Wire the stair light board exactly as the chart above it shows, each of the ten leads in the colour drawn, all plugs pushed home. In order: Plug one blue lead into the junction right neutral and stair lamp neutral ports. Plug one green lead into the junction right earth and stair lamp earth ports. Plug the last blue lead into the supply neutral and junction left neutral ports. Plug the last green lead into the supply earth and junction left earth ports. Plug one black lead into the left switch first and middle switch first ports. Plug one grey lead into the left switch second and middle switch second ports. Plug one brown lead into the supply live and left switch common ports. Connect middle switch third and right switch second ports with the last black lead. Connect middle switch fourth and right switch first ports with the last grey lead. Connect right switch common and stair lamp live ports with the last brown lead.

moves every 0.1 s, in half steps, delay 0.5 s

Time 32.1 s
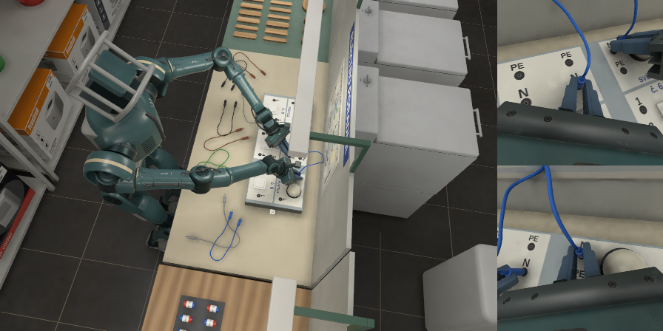C562 R566876437566574513519501402012e465814402 L554878466556569455437501422011e477805538

hold
hold
R497516499499500503500 L499520503504500507500
R497504499499500503511 L503508501500500504512
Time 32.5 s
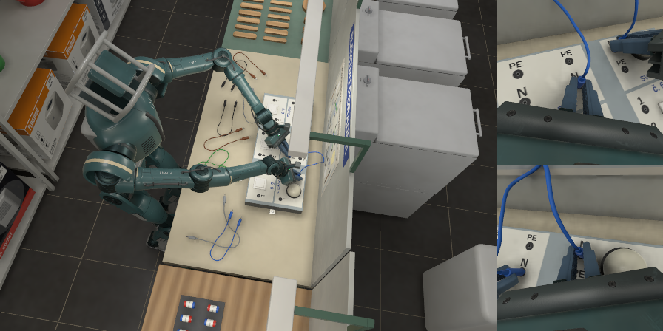C562 R566877437567573513519501402012e464814402 L554879466556570455437501422011e478806537

R497502499 L503504501
hold
hold
R499496498
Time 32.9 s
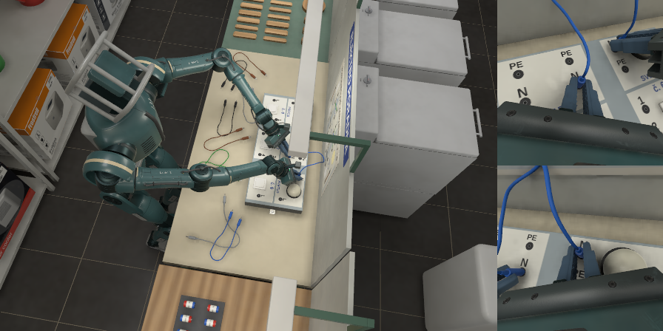C562 R566877437567573513519500402012e465814402 L554879466556570455437501422011e478805538

R497496499 L497496502
R489490497 L493490507
R481480495 L484478512
R472470493 L477470519
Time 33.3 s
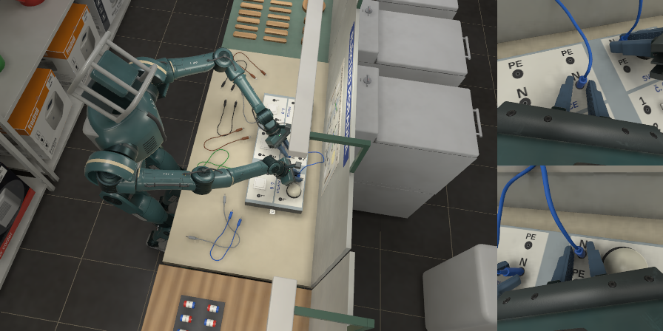C562 R566877437566574513519501402023e465813400 L555879466555571455437500422023e478805538

R457458491 L466458528e477472547
R446444488 L458446535e467468558
R438432487500500504500 L450436540503500501500e460462562
R436424488500500507500 L444430543505500504500
